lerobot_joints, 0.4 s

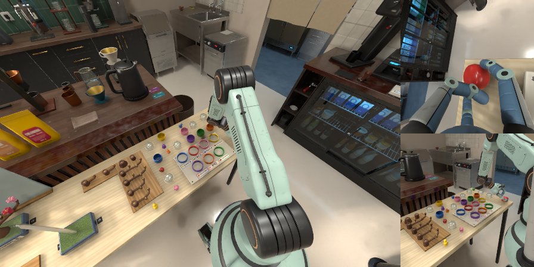R joints 22 53 98 -55 61 -38, 318 -341 55, -53 -59 -61, 24 59 -77, 52, tips 0 28 102, 32 18 152, -32 19 152. Torso joints 289. Base. Camera 35 169 754, 52 -34 -78, -54 -84 0
{"j1.pos": 21.8, "j2.pos": 53.0, "j3.pos": 97.9, "j4.pos": -54.7, "j5.pos": 60.6, "j6.pos": -37.9, "grip.pos": 37, "thumb_x.pos": 0.0, "thumb_y.pos": 28.2, "thumb_z.pos": 102.1, "index_x.pos": 32.0, "index_y.pos": 18.0, "index_z.pos": 152.2, "middle_x.pos": -32.3, "middle_y.pos": 18.6, "middle_z.pos": 152.2, "t1.pos": 289.3, "forward.pos": 0.0, "left.pos": 0.0, "turn_left.pos": 0.0}

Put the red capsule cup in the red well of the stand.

{"j1.pos": 18.0, "j2.pos": 54.0, "j3.pos": 103.6, "j4.pos": -67.7, "j5.pos": 62.0, "j6.pos": -21.6, "grip.pos": 26, "thumb_x.pos": 0.0, "thumb_y.pos": 27.9, "thumb_z.pos": 102.4, "index_x.pos": 27.2, "index_y.pos": 17.2, "index_z.pos": 151.6, "middle_x.pos": -27.8, "middle_y.pos": 17.8, "middle_z.pos": 151.6, "t1.pos": 289.3, "forward.pos": -0.3, "left.pos": 0.2, "turn_left.pos": 0.0}
